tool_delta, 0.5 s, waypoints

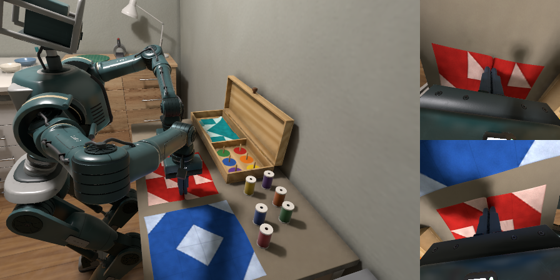R -60 541 594, 0 100 0, -96 0 -29, 2. L -116 541 775, 0 100 0, 96 0 27, 2. Base. Camera 1354, 3 51 86, 100 -5 0

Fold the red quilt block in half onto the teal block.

R501501488500500500499 L500500487500500500499 B500500500
